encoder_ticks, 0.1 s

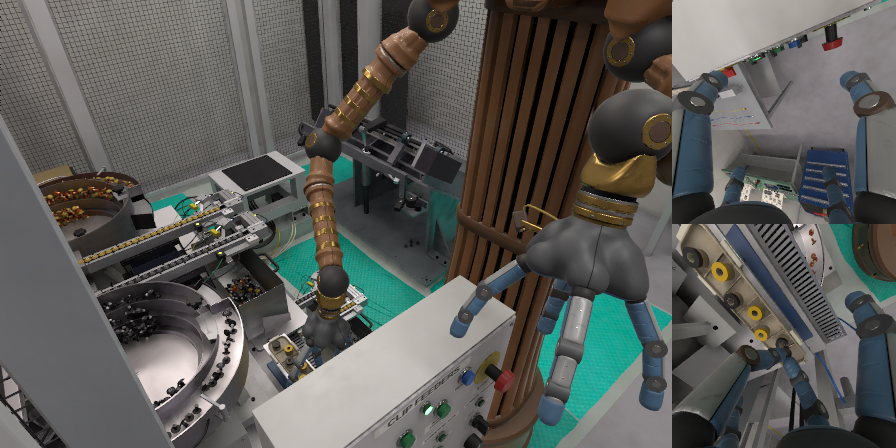R joints 42 44 -112 78 32 -59 -32, 636 -122 190, 22 0 -98, -6 100 -1, 1, tips 0 -10 178, 116 0 177, 0 11 179, -116 0 177. L joints 71 72 -73 124 61 -101 64, 672 413 762, 39 10 -92, -85 -35 -40, 195, tips 0 110 179, 110 0 179, 0 -110 179, -110 0 179. Torso joints 629. Base. Camera 1075 503 1220, -52 -62 -58, -75 67 -5
2525,2552,773,2940,2416,1375,1683,1,0,-10,178,116,0,177,0,11,179,-116,0,177,2857,2863,1217,3455,2744,896,2771,195,0,110,179,110,0,179,0,-110,179,-110,0,179,629,0,0,2048

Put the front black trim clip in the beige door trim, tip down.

2489,2546,803,2880,2434,1416,1656,0,0,-3,174,116,0,176,0,0,172,-116,0,177,2857,2863,1217,3456,2744,896,2771,195,0,110,179,110,0,179,0,-110,179,-110,0,179,630,0,0,2048
